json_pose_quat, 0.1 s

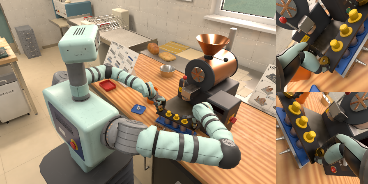R 502 -251 124, -2 -2 -100, 87 49 -2, 13, tips 13 23 104, 12 59 105, 6 37 54. L 476 -31 125, -1 0 -100, -98 18 1, 13, tips 14 -22 104, 13 -58 105, 5 -37 54. Base. Camera -247 -559 870, 58 58 -57, 70 -72 -1
{"right": {"position": [0.502, -0.251, 0.124], "rotation": [0.002, -0.503, -0.864, 0.011], "gripper": 0.013, "thumb": [0.013, 0.023, 0.104], "index": [0.012, 0.059, 0.105], "middle": [0.006, 0.037, 0.054]}, "left": {"position": [0.476, -0.031, 0.125], "rotation": [0.005, 0.641, -0.767, -0.002], "gripper": 0.013, "thumb": [0.014, -0.022, 0.104], "index": [0.013, -0.058, 0.105], "middle": [0.005, -0.037, 0.054]}, "base": [0.000, 0.000, 0.000]}

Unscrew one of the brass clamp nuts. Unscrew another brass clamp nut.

{"right": {"position": [0.503, -0.251, 0.125], "rotation": [0.003, -0.307, -0.952, 0.004], "gripper": 0.000, "thumb": [0.013, 0.035, 0.101], "index": [0.015, 0.042, 0.101], "middle": [0.006, 0.038, 0.053]}, "left": {"rotation": [0.001, 0.793, -0.609, -0.002], "gripper": 0.000, "thumb": [0.015, -0.037, 0.100], "index": [0.015, -0.042, 0.101], "middle": [0.005, -0.038, 0.053]}}
